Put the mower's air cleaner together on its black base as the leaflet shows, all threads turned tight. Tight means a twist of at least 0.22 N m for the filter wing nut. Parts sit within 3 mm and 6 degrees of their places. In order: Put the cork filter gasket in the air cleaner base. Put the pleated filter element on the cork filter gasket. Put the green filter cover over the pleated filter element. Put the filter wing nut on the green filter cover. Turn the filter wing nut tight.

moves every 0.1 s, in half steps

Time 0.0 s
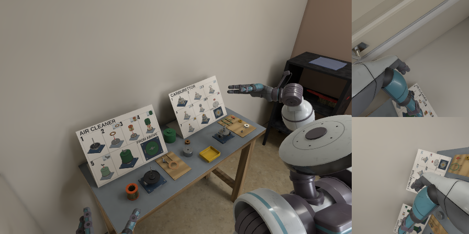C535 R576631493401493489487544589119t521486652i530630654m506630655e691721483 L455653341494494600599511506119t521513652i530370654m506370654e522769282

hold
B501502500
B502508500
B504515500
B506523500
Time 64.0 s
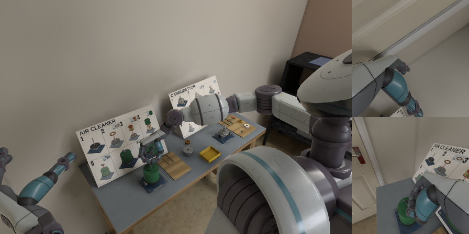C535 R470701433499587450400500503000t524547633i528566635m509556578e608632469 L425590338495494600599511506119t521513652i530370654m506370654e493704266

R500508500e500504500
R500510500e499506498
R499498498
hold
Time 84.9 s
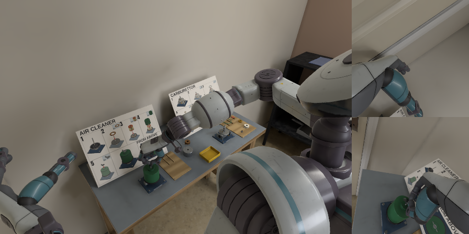C535 R470700433488599504401489499000t525547633i528566635m509556578e605614471 L425590338495494600599511506119t521513652i530370654m506370654e493704266

hold
R500502500
hold
R500502500
hold
R500502500
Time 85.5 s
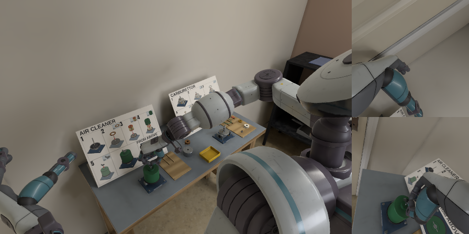C535 R470700433488599504401488499000t525547633i528566635m509556578e605614471 L425590338495494600599511506119t521513652i530370654m506370654e493704266

hold
R500502500
hold
hold
R500502500
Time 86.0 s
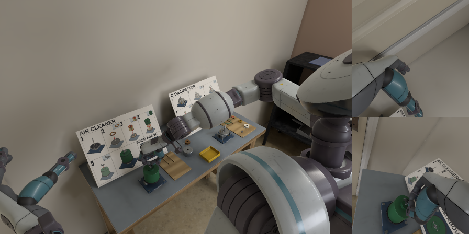C535 R470700433488599504401488499000t525547633i528566635m509556578e605615471 L425590338495494600599511506119t521514652i530370654m506370654e493704266

R500504500
hold
hold
hold
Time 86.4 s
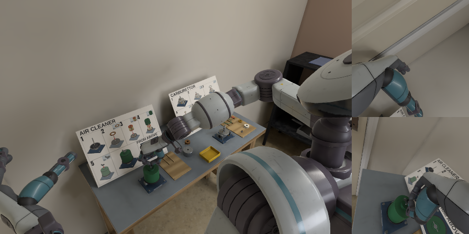C535 R470700433488599504401488499000t525547633i528566635m509556578e605615471 L425590338495494600599511506119t521513652i530370654m506370654e493704266

R500502500
hold
hold
R500500500
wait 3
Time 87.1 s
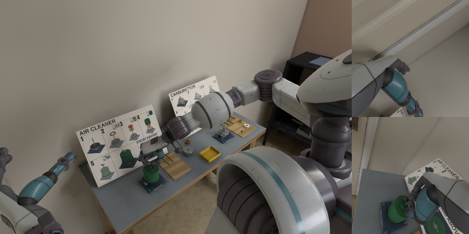C535 R470700433488599504401488499000t525547633i528566635m509556578e605615471 L425590338495494600599511506119t521513652i530370654m506370654e493704266

hold
R500498500
R499496503
R498498501
R498500501
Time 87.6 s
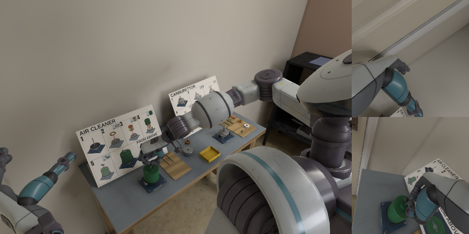C535 R469700433488599504401488499000t525547633i528566635m509556578e605614471 L425590338495494600599511506119t521513652i530370654m506370654e493704266

hold
hold
R500502500
hold
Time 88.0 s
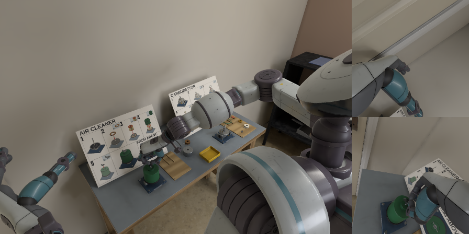C535 R469700433488599504401489499000t525547633i528566635m509556578e605615471 L425590338495494600599511506119t521514652i530370654m506370654e493704266

hold
hold
R500502500
hold
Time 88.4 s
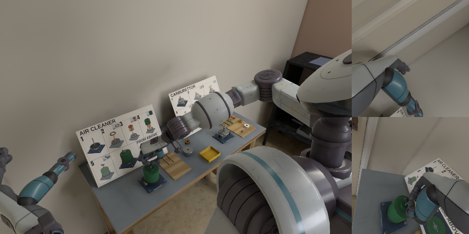C535 R469700433488599504401488499000t525547633i528566635m509556578e605615471 L425590338495494600599511506119t521513652i530370654m506370654e493704266

hold
hold
R500500500
R498498501
R499498503
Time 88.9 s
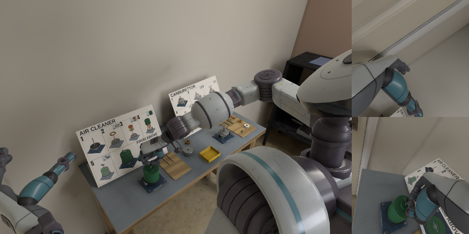C535 R469700433489599504401489499000t525547633i528566635m509556578e604615471 L425590338495494600599511506119t521513652i530370654m506370654e493704266

R497496503
R498496505
R499498503
hold
hold
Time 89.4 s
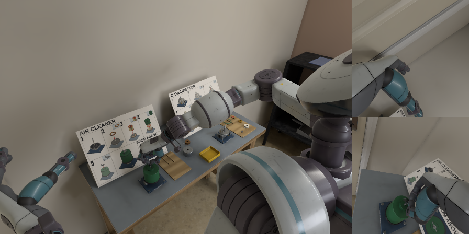C535 R469700433488599504401488499000t525547633i528566635m509556578e604614470 L425590338495494600599511506119t521513652i530370654m506370654e493704266

hold
R500502500
hold
hold
R500502500
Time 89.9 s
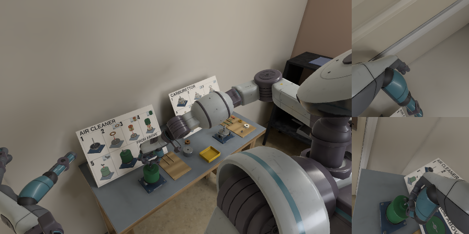C535 R469700433488599504401489499000t525547633i528566635m509556578e604615470 L425590338495494600599511506119t521513652i530370654m506370654e493704266

hold
hold
hold
hold
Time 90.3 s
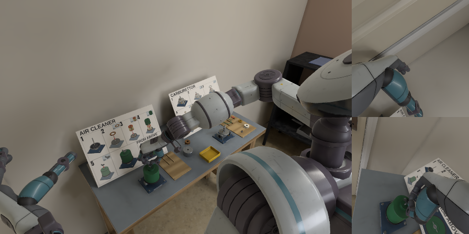C535 R469700433488599504401488499000t525547633i528566635m509556578e604615470 L425590338495494600599511506119t521513652i530370654m506370654e493704266

R501498502
R503498501
R501498502
R501496502
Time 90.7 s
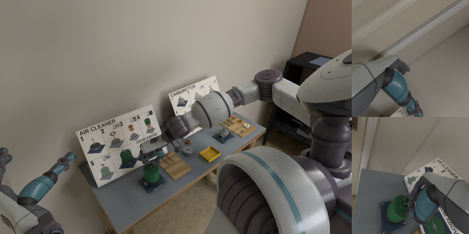C535 R469700434488599504401489499000t525547633i528566635m509556578e605615471 L425590338495494600599511506119t521513652i530370654m506370654e493704266

R503496503
hold
hold
hold
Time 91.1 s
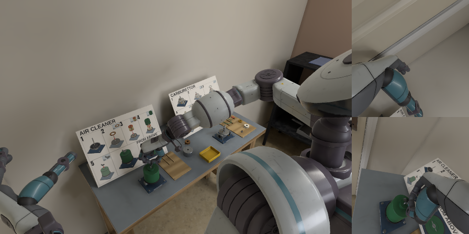C535 R470700434488599504401488499000t525547633i528566635m509556578e605614471 L425590338495494600599511506119t521513652i530370654m506370654e493704266

hold
R500502500
hold
R500502500
hold
R500502500
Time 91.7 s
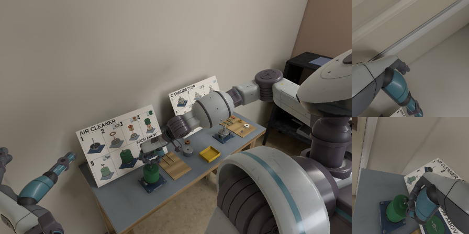C535 R470700434488599504401488499000t525547633i528566635m509556578e605615471 L425590338495494600599511506119t521513652i530370654m506370654e493704266

hold
R500502500
hold
R497502499
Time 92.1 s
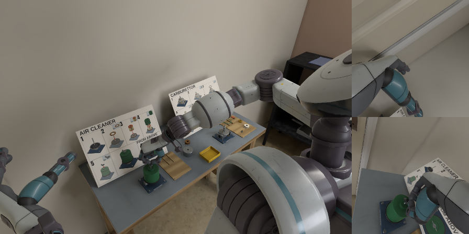C535 R470700434488599504401488499000t525547633i528566635m509556578e605615471 L425590338495494600599511506119t521513652i530370654m506370654e493704266

R500498500
R502498499t500503499i501495497
hold
R504498499
